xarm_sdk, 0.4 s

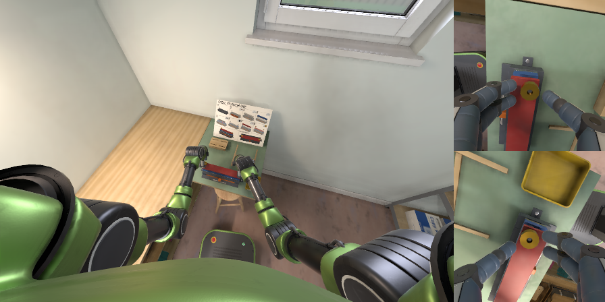R 530 -17 122, 0 -1 -100, -95 -30 0, 34, tips 0 -26 145, 12 25 146, -12 25 146. L 569 220 122, 0 0 -100, 99 -13 0, 34, tips 0 26 145, 12 -25 147, -12 -25 147. Base. Head 7 57. Camera 104 10 1016, 54 7 -84, 12 -99 0
right.set_servo_cartesian([529.8, -16.7, 122.3, 179.7, -0.3, -72.7])
right.set_gripper_position(230)
right.move_thumb(0.0, -26.2, 145.5)
right.move_index(11.5, 25.0, 146.4)
right.move_middle(-11.5, 24.9, 146.2)
left.set_servo_cartesian([569.4, 219.6, 122.0, 179.8, 0.1, 82.6])
left.set_gripper_position(228)
left.move_thumb(0.0, 26.0, 145.4)
left.move_index(11.5, -25.0, 146.5)
left.move_middle(-11.5, -24.9, 146.8)
base.move(0.0, 0.0, 0.0)
head.move(7.1, 57.1)

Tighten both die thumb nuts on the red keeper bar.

right.set_servo_cartesian([531.1, -18.4, 113.7, 179.9, -0.2, -72.6])
right.set_gripper_position(233)
right.move_thumb(0.0, -26.5, 145.5)
right.move_index(11.5, 25.4, 146.4)
right.move_middle(-11.5, 25.3, 146.2)
left.set_servo_cartesian([569.0, 218.5, 113.5, 179.8, 0.1, 82.6])
left.set_gripper_position(231)
left.move_thumb(0.0, 26.3, 145.3)
left.move_index(11.5, -25.8, 146.5)
left.move_middle(-11.5, -24.7, 146.4)
base.move(0.1, 0.0, 0.0)
